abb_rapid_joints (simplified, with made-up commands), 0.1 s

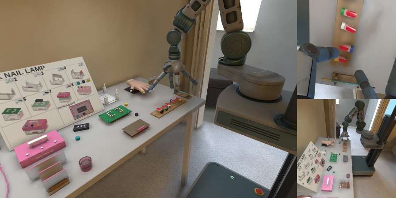R joints 30 -51 11 138 -1 32 62, 437 18 94, -4 1 -100, 77 -63 -3, 50, tips 0 -32 158, 124 0 138, 0 37 158, -124 0 138. Torso joints 581. Base. Camera -12 731 468, 59 -66 -46, -75 -66 -3
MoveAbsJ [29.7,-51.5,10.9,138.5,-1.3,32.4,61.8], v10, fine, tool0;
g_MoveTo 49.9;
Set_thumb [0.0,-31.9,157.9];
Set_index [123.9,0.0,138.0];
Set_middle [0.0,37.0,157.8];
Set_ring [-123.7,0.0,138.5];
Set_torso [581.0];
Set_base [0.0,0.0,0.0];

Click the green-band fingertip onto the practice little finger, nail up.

MoveAbsJ [25.1,-49.3,10.8,139.0,-1.5,32.3,78.4], v200, fine, tool0;
g_MoveTo 26.9;
Set_thumb [0.0,-18.9,157.9];
Set_index [123.6,0.0,138.3];
Set_middle [0.0,24.0,157.8];
Set_ring [-123.9,0.0,138.1];
Set_base [0.2,0.0,0.0];
